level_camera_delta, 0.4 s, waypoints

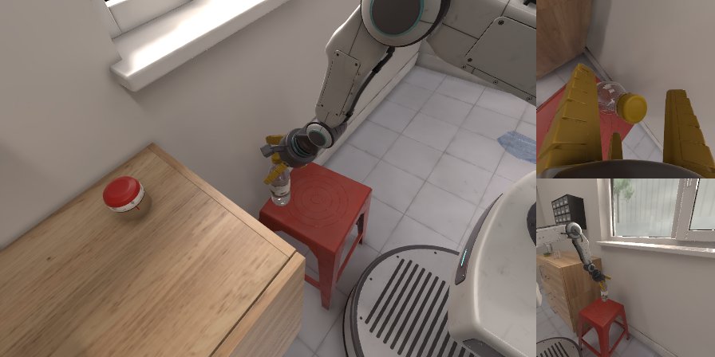R -23 588 496, -44 83 35, -39 -53 76, 101. Camera 1211, -7 80 60, 100 9 0

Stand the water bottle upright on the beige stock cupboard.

R497504503527498530500
